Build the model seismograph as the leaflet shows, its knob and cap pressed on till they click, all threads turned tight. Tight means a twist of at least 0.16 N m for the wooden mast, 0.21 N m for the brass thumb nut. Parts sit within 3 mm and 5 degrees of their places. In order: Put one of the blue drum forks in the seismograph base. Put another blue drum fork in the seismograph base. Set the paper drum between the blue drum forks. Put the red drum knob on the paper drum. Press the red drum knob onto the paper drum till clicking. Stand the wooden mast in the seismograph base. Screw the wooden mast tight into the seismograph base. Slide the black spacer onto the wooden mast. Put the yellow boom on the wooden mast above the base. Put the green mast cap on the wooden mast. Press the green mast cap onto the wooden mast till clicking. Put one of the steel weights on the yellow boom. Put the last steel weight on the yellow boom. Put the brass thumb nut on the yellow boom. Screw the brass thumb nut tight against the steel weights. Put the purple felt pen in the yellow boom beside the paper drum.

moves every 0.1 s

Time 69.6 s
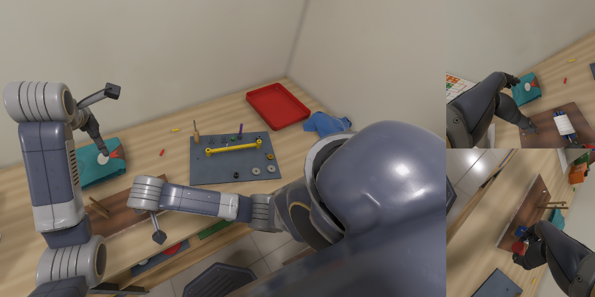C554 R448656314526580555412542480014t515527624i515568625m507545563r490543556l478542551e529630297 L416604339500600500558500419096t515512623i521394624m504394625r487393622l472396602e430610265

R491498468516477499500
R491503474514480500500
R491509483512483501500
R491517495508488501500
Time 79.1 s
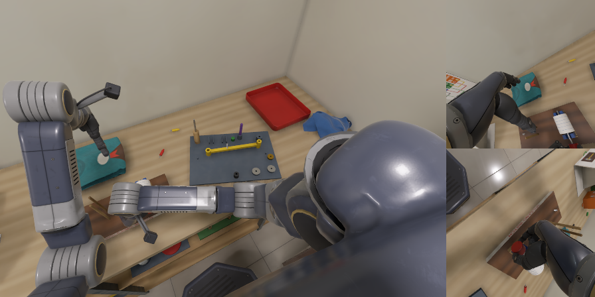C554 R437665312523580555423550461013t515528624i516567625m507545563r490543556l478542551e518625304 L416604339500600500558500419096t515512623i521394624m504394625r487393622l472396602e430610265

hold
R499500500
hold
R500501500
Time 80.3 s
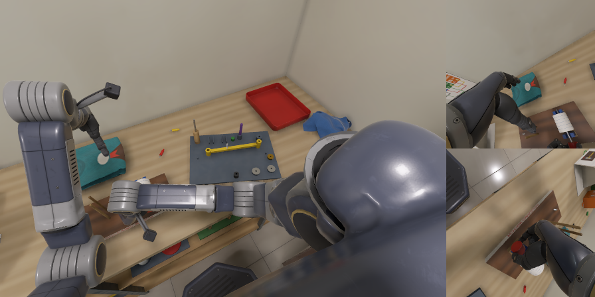C554 R437666313524580555423550461013t517528624i516567625m507545563r490543556l478542551e518625305 L415604339500600500558500419096t515512623i521394624m504394625r487393622l472396602e430610265

hold
hold
hold
hold
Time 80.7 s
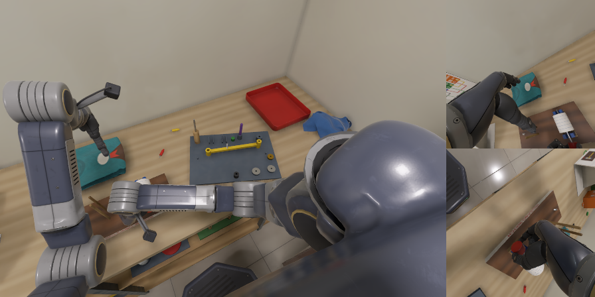C554 R437666313523580555423550461013t517528624i516567625m507545563r490543556l478542551e518625305 L416604339500600500558500418096t515512623i521394624m504394625r487393622l472396602e430610265

R504499494
R506499490
R506500490
R504500492
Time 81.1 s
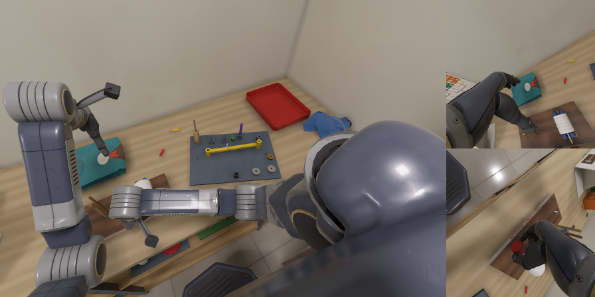C554 R439666310523580555423550461013t516528624i516567625m507545563r490543556l478542551e519626303 L416604339500600500558500418096t515512623i521394624m504394625r487393622l472396602e430610265

R503500494
R502499496
hold
Rt500518495i502481494
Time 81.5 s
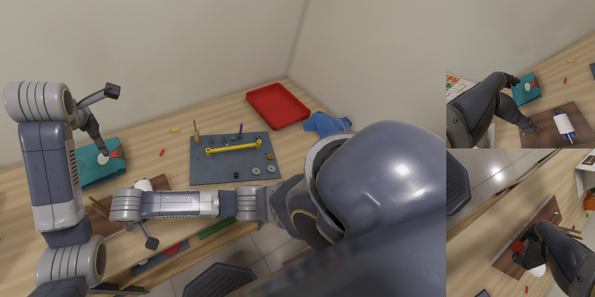C554 R439665309523580555423550461013t516528624i516567625m507545563r490543556l478542551e520626302 L416604339500600500558500418096t515512623i521394624m504394625r487393622l472396602e430610265

hold
hold
hold
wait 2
R500500500501499500500
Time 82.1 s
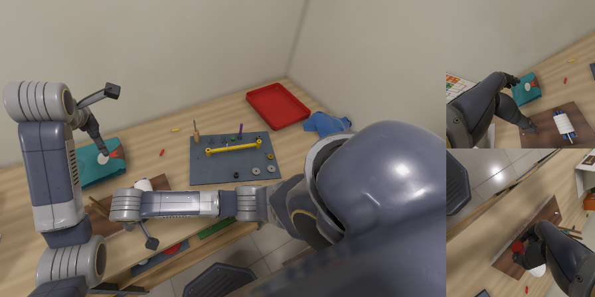C554 R439665309523580555423550461013t516527624i515567625m507545563r490543556l478542551e520626302 L416604339500600500558500418096t515512623i521394624m504394625r487393622l472396602e430610265

R499501502501497500500
R499501503501496500500
R499501504501497501500
R498500504500498501500
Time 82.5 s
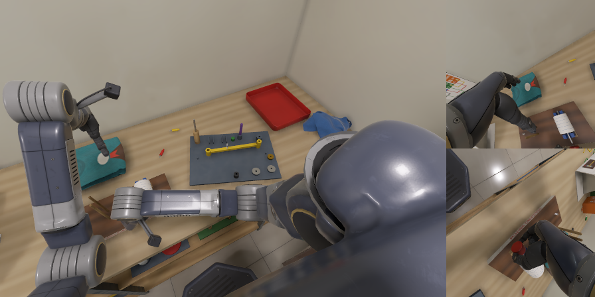C554 R438666310520579558425550458013t516527624i515567625m507545563r490543556l478542551e520626303 L416604339500600500558500418096t515512623i521394624m504394625r487393622l472396602e430610265

R498500504500499500500
R499500504
hold
R501498500
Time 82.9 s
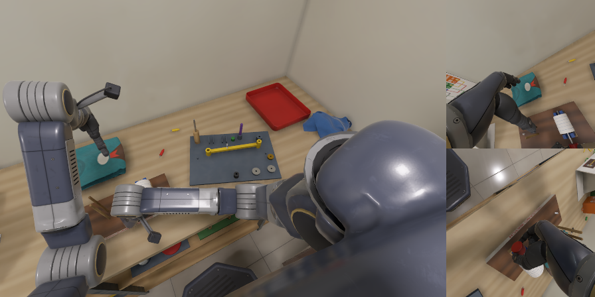C554 R438666312520579558425550457013t516527624i515567625m507545563r490543556l478542551e520626303 L416604339500600500558500419096t515512623i521394624m504394625r487393622l472396602e430610265

R500498500
hold
R499500499
hold
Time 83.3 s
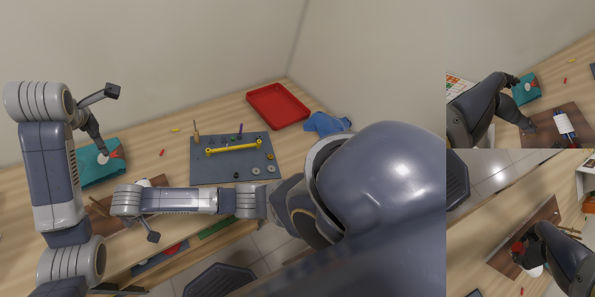C554 R437666312520579558425550457013t516527624i515567625m507545563r490543556l478542551e519626304 L416604339500600500558500418096t515512623i521394624m504394625r487393622l472396602e430610265

R500501500
R501501501
hold
R501499500
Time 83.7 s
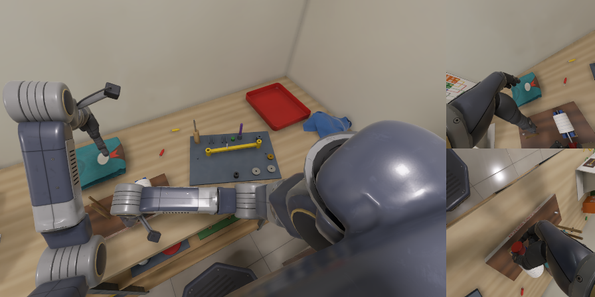C554 R437666312520579558425550457013t516527624i515567625m507545563r490543556l478542551e519626304 L416604339500600500558500419096t515512623i521394624m504394625r487393622l472396602e430610265

R501499500
R501498500
R500498500
hold
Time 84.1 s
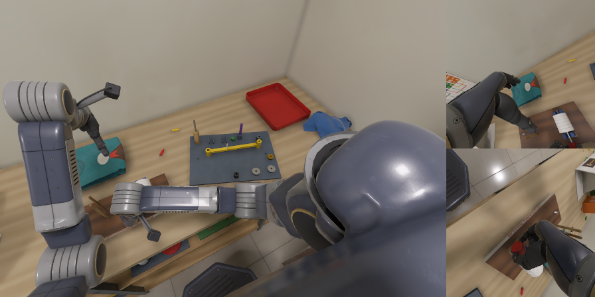C554 R437666313520579558425550457013t516527624i515567625m507545563r490543556l478542551e519626304 L416604339500600500558500418096t515512623i521394624m504394625r487393622l472396602e430610265

R499500500t499519495
hold
R500501500
R500501501
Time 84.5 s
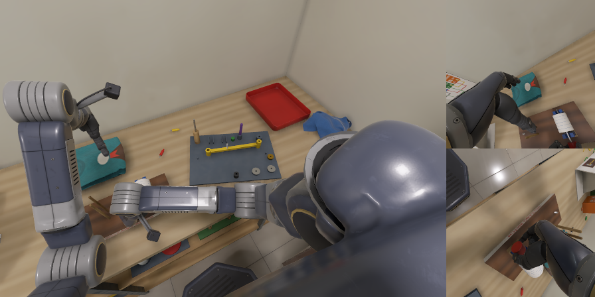C554 R437666313520579558425550457013t515527624i515567625m507545563r490543556l478542551e519626304 L416604339500600500558500418096t515512623i521394624m504394625r487393622l472396602e430610265

R500500502
R500499502
R500499503
R499499505
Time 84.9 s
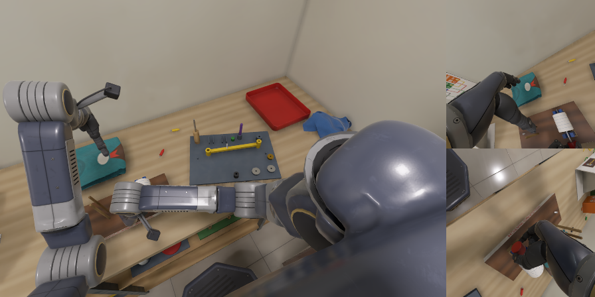C554 R437666314520579557425550457013t515527624i515567625m507545563r490543556l478542551e519626304 L416604339500600500558500418096t515512623i521394624m504394625r487393622l472396602e430610265

R498499505
R498500504
hold
R501499499
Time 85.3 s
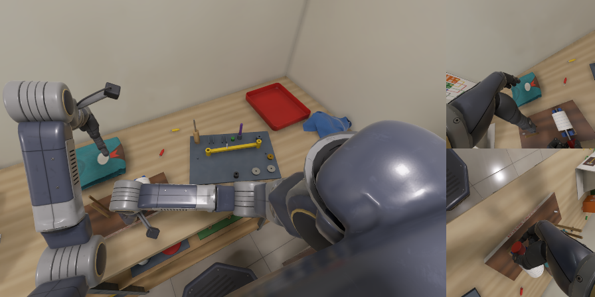C554 R436666314520579557425550457013t515527625i515566625m507545563r490543556l478542551e518625305 L415604339500600500558500419096t515512623i521394624m504394625r487393622l472396602e430610265

hold
hold
hold
hold
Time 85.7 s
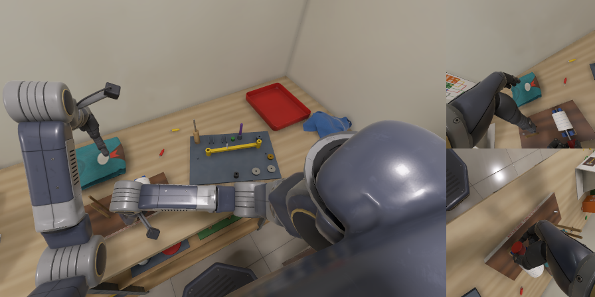C554 R436666314520579558425550457013t514527625i515567625m507545563r490543556l478542551e519625304 L416604339500600500558500418096t515512623i521394624m504394625r487393622l472396602e430610265

hold
R504500494t502519494
R506500488
R506499488
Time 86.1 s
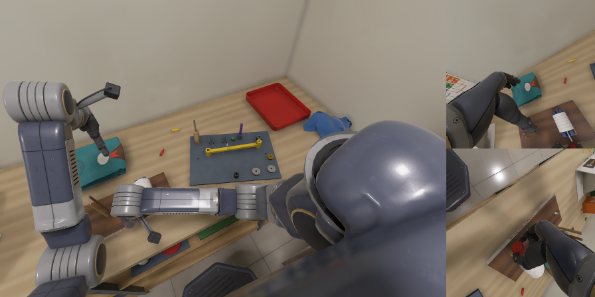C554 R438666311520579557425550457013t514527624i515567625m507545563r490543556l478542551e520626303 L416604339500600500558500418096t515512623i521394624m504394625r487393622l472396602e430610265

R505499490
R504500493
R502500496
R501500498
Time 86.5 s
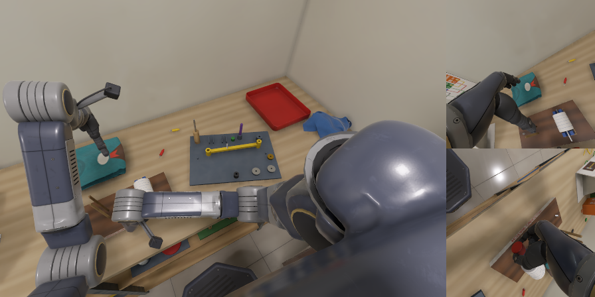C554 R439666309520579558425550457013t514527624i515567625m507545563r490543556l478542551e521627302 L416604339500600500558500418096t515512623i521394624m504394625r487393622l472396602e430610265

hold
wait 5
R500499500
R499498502500499500500
R499498504501498500500
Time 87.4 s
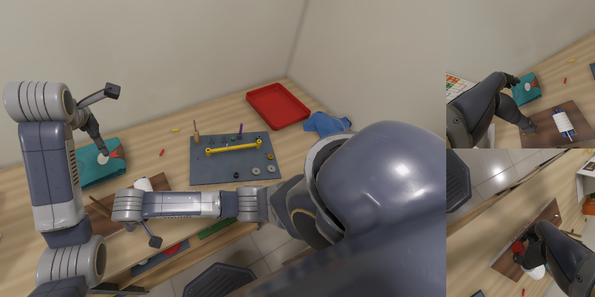C554 R439666309520579558425550457013t514527624i515567625m507545563r490543556l478542551e521627302 L416604339500600500558500418096t515512623i521394624m504394625r487393622l472396602e430610265

R499498505
R499498504501499501500
R498498504
R498499504500499500500
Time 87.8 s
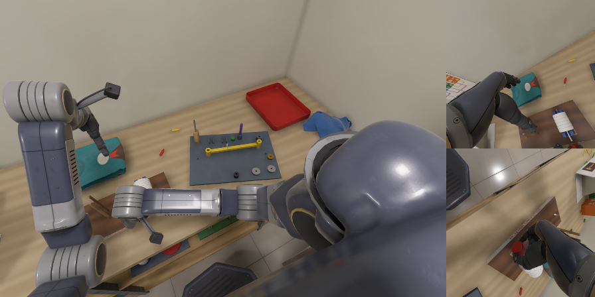C554 R438665312518579559425550456013t514527624i515567625m507545563r490543556l478542551e520626303 L416604339500600500558500419096t515512623i521394624m504394625r487393622l472396602e430610265

R498499504500499500500
R499500503
R500500502
R500499501
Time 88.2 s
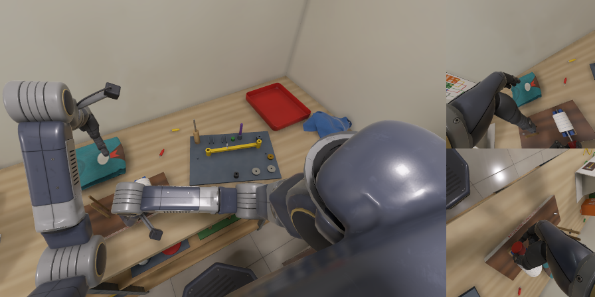C554 R437665313518579559426550455013t514527624i515567625m507545563r490543556l478542551e520626304 L416604339500600500558500419096t515512623i521394624m504394625r487393622l472396602e430610265

R500498500
Rt503519494
R499499499
R499500500
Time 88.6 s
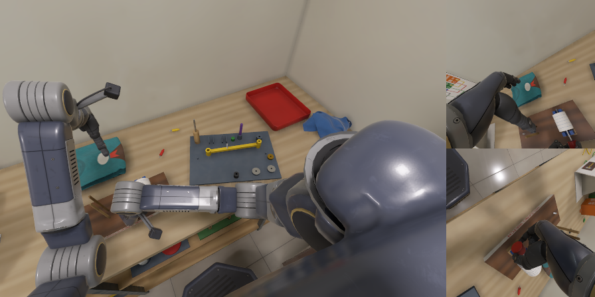C554 R437665314518579559426550455013t515527624i515567625m507545563r490543556l478542551e519626304 L416604339500600500558500418096t515512623i521394624m504394625r487393622l472396602e430610265

R500501500
R501501500
R501501501
R501500501
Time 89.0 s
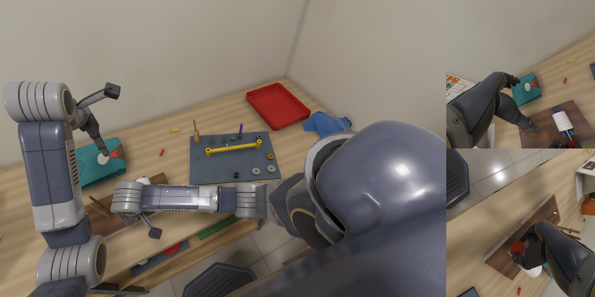C554 R437666314518579559426550455013t516527624i515567625m507545563r490543556l478542551e520626304 L416604339500600500558500419096t515512623i521394624m504394625r487393622l472396602e430610265

R501498501
hold
R500498500
hold
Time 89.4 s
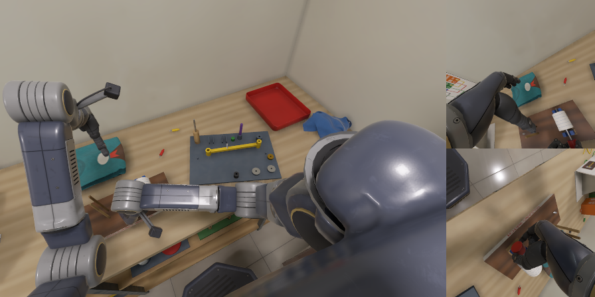C554 R437665314518579559426550455013t516527624i515567625m507545563r490543556l478542551e520626304 L416604339500600500558500418096t515512623i521394624m504394625r487393622l472396602e430610265

R499499500
R499500500
R499501500
R500501501t499519494
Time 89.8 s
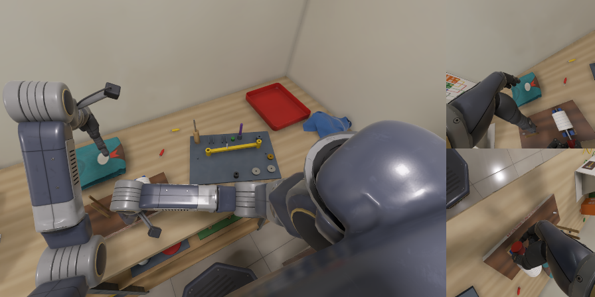C554 R436665314518579559426550455013t517527624i515567625m507545563r490543556l478542551e519625305 L416604339500600500558500418096t515512623i521394624m504394625r487393622l472396602e430610265

hold
R500500502
R500499503
R499499505
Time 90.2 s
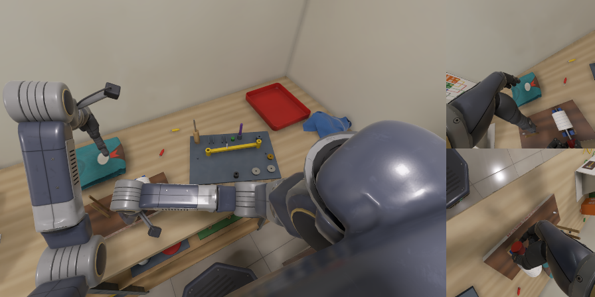C554 R436665315518579559426550455013t516527624i515567625m507545563r490543556l478542551e519625305 L415604339500600500558500418096t515512623i521394624m504394625r487393622l472396602e430610265

R498500506
R498500505
R501499499
hold
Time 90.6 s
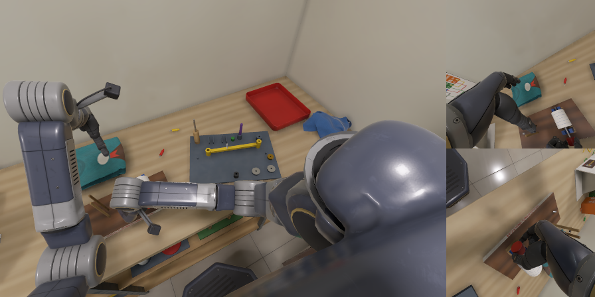C554 R436665316518579559426550455013t515527624i515567625m507545563r490543556l478542551e519625305 L415604339500600500558500419096t515512623i521394624m504394625r487393622l472396602e430610265

R501500499
hold
hold
hold
R503500494
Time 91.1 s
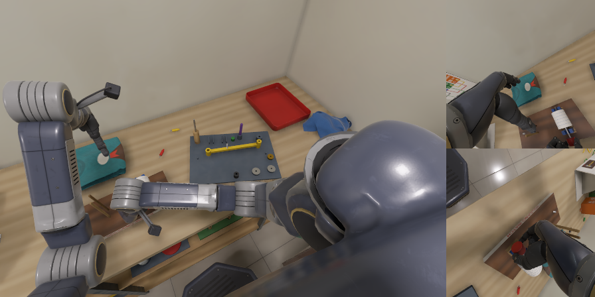C554 R436665316518579559426550455013t515527624i515567625m507545563r490543556l478542551e519625305 L416604339500600500558500418096t515512623i521394624m504394625r487393622l472396602e430610265

R506500489
R506500488
R505499491
R503499494
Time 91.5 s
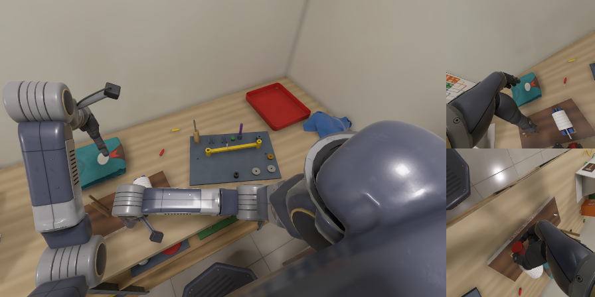C554 R438665312518579559426550455013t514527624i515567625m507545563r490543556l478542551e521627303 L416604339500600500558500418096t515512623i521394624m504394625r487393622l472396602e430610265

R502500496
R501500497
hold
hold
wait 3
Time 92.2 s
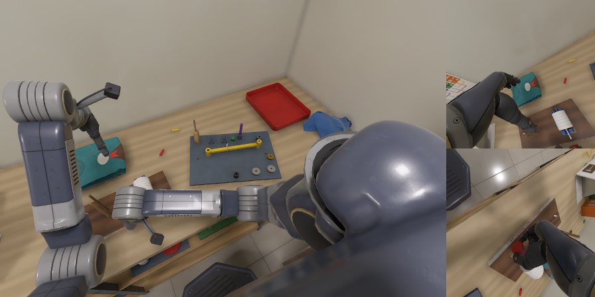C554 R438665311518579559426550455013t514527624i515567625m507545563r490543556l478542551e521627302 L416604339500600500558500418096t515512623i521394624m504394625r487393622l472396602e430610265

hold
R500500500
R500500503500499500500
R499500504
R499500505501499500500
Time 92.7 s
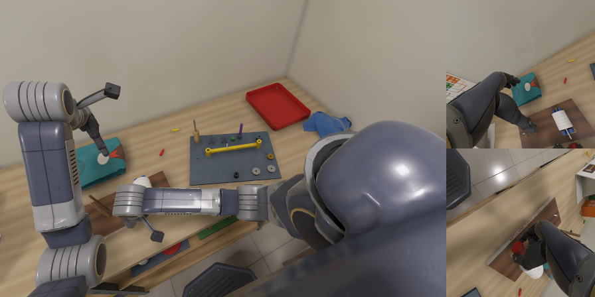C554 R438666312517579559426550455013t514527624i515567625m507545563r490543556l478542551e521627303 L416604339500600500558500418096t515512623i521394624m504394625r487393622l472396602e430610265

R499500504
R499500504500499500500
R498499505
R498499504
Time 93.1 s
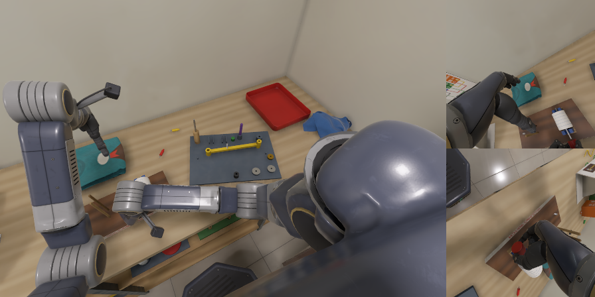C554 R437666315517578560427550454013t514527624i515567625m507545563r490543556l478542551e520626304 L416604339500600500558500419096t515512623i521394624m504394625r487393622l472396602e430610265

R500500502
R501499501
R500498500
R499498500
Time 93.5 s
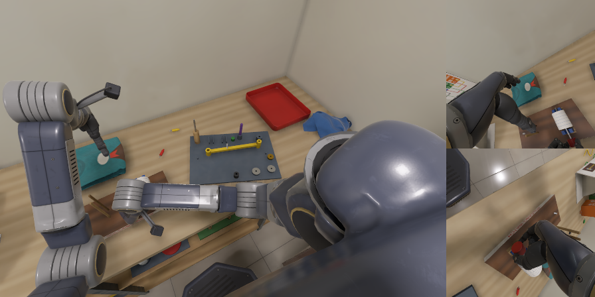C554 R437665315516579560427550454013t514527624i515567625m507545563r490543556l478542551e520626304 L416604339500600500558500418096t515512623i521394624m504394625r487393622l472396602e430610265

hold
R500500500
R500501500
R500501500
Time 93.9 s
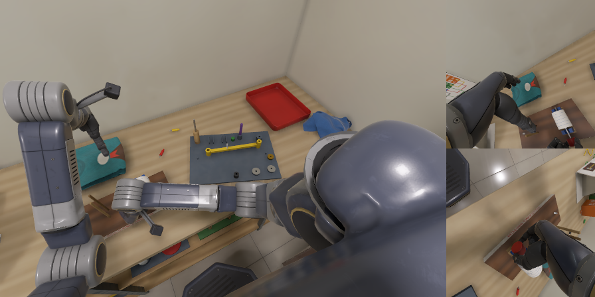C554 R436666315517579560427550454013t514527624i515567625m507545563r490543556l478542551e520626304 L416604339500600500558500419096t515512623i521394624m504394625r487393622l472396602e430610265

R500501500
R501500501t502519494
R501499501
hold
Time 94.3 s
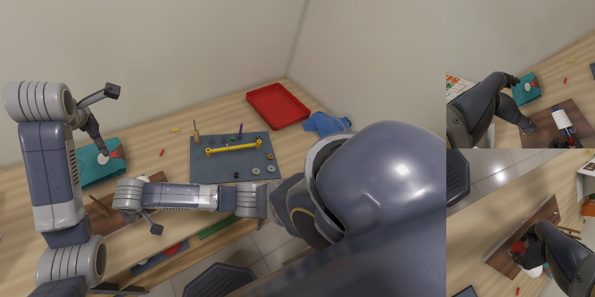C554 R436666316516579560427550454013t515527624i515567625m507545563r490543556l478542551e520626304 L416604339500600500558500418096t515512623i521394624m504394625r487393622l472396602e430610265

R500498501
hold
R499499500
hold
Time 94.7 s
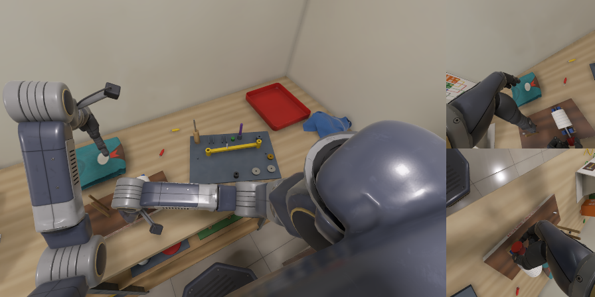C554 R436666316517579560427550454013t515527624i515567625m507545563r490543556l478542551e519625305 L416604339500600500558500418096t515512623i521394624m504394625r487393622l472396602e430610265

R499501501
hold
hold
R500500502
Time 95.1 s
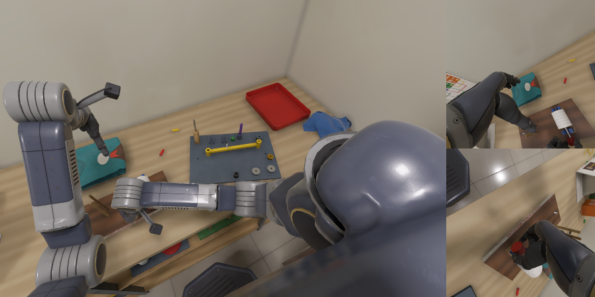C554 R436666316517579560427550454013t516527624i515567625m507545563r490543556l478542551e519625305 L416604339500600500558500418096t515512623i521394624m504394625r487393622l472396602e430610265

R500499503
R499499504
R501500499
R501500497
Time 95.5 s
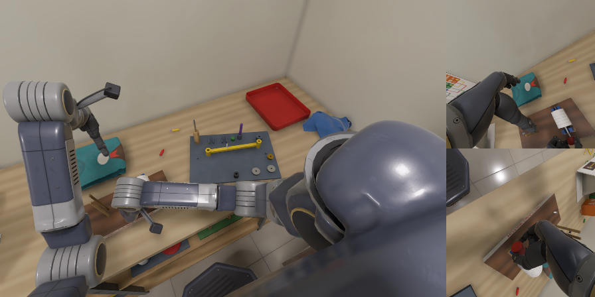C554 R436666316517579560427550454013t516527624i515567625m507545563r490543556l478542551e519625305 L415604339500600500558500419096t515512623i521394624m504394625r487393622l472396602e430610265

hold
hold
R501499499
hold
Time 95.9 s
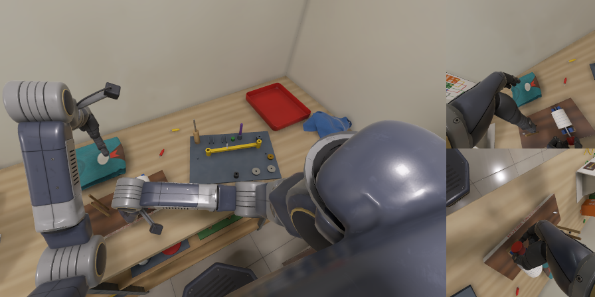C554 R436666316516579560427550454013t515527624i515567625m507545563r490543556l478542551e519625305 L416604339500600500558500418096t515512623i521394624m504394625r487393622l472396602e430610265

R502499497
R504499492
R505500490
R505500491
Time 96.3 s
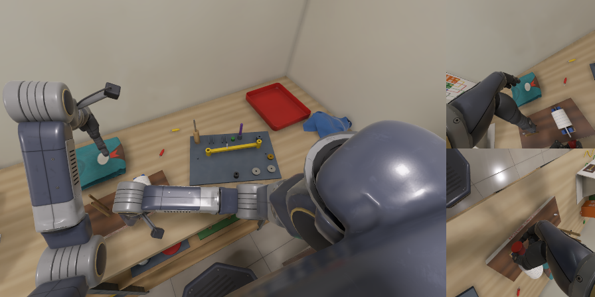C554 R437666313516579560427550454013t515527624i515567625m507545563r490543556l478542551e520626303 L416604339500600500558500418096t515512623i521394624m504394625r487393622l472396602e430610265

R504499494
R503499496t500519494
hold
hold
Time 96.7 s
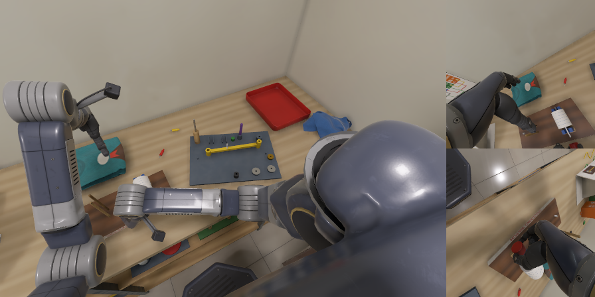C554 R438666312516579560427550454013t514527624i515567625m507545563r490543556l478542551e521627302 L416604339500600500558500418096t515512623i521394624m504394625r487393622l472396602e430610265

hold
hold
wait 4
R500500500
R500500502500499501500
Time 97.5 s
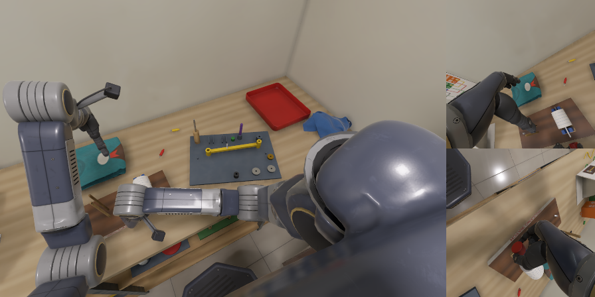C554 R438666312516579560427550454013t514527624i515567625m507545563r490543556l478542551e521627303 L416604339500600500558500418096t515512623i521394624m504394625r487393622l472396602e430610265

R499500504501498501500
R499500504
R498500504
R498499504
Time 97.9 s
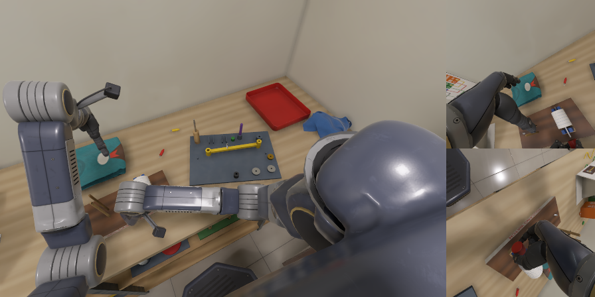C554 R437666315515578561427550453013t514527624i515567625m507545563r490543556l478542551e521626303 L416604339500600500558500418096t515512623i521394624m504394625r487393622l472396602e430610265

R500499503
hold
R500499500
R499498500
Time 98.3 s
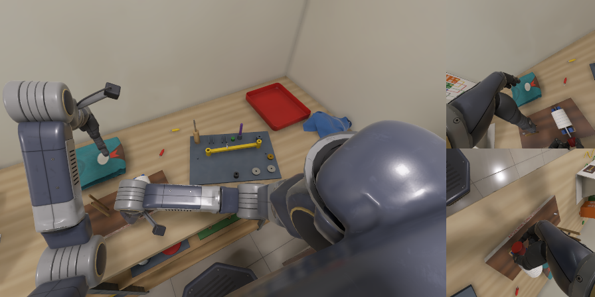C554 R437666315515578561427550453013t514527624i515567625m507545563r490543556l478542551e521626303 L416604339500600500558500418096t515512623i521394624m504394625r487393622l472396602e430610265

hold
R499500499
R500501500
R500501500
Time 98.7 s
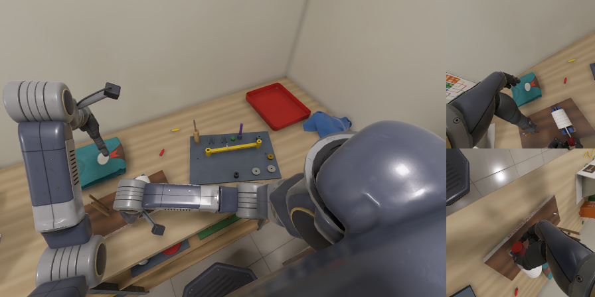C554 R436666316515578561427550453013t514527624i515567625m507545563r490543556l478542551e521626304 L416604339500600500558500419096t515512623i521394624m504394625r487393622l472396602e430610265

R501501500t502519495
R501500500
R501499501
R501498500
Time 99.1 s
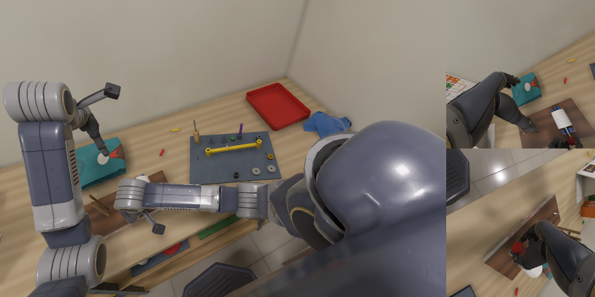C554 R436666316515578561427550453013t514527624i515567625m507545563r490543556l478542551e521626304 L416604339500600500558500418096t515512623i521394624m504394625r487393622l472396602e430610265

R501497500
R500498500
R499499500
R499500499
